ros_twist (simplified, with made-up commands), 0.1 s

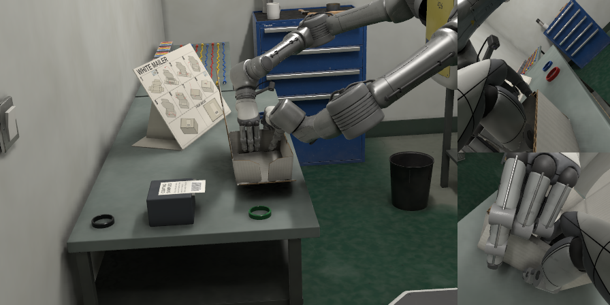R 640 -132 903, 0 0 -100, 2 100 0, 7, tips 17 40 134, 25 62 135, 6 63 135, -12 66 131. L 582 -132 931, 24 -46 -85, 1 88 -47, 46, tips 12 -8 134, 16 -93 135, 7 -47 80, -11 -44 71. Base. Camera 686 1708 1580, 2 -94 -35, -100 1 -6

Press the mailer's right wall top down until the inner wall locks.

right_twist: {linear: {x: 0.000, y: 0.000, z: 0.000}, angular: {x: 0.00, y: 0.00, z: 0.00}}
right_gripper: {position: 0.000}
right_thumb: {thumb_x: -0.001, thumb_y: 0.003, thumb_z: 0.010}
right_index: {index_x: 0.000, index_y: 0.000, index_z: 0.000}
right_middle: {middle_x: 0.000, middle_y: 0.000, middle_z: 0.000}
right_ring: {ring_x: 0.000, ring_y: 0.000, ring_z: 0.000}
left_twist: {linear: {x: 0.001, y: 0.004, z: -0.030}, angular: {x: 0.00, y: 0.00, z: 0.00}}
left_gripper: {position: 0.045}
left_thumb: {thumb_x: 0.000, thumb_y: 0.000, thumb_z: 0.000}
left_index: {index_x: 0.000, index_y: 0.000, index_z: 0.000}
left_middle: {middle_x: 0.000, middle_y: 0.000, middle_z: 0.000}
left_ring: {ring_x: 0.000, ring_y: 0.000, ring_z: 0.000}
cmd_vel: {linear: {x: 0.000, y: 0.000}, angular: {z: 0.00}}
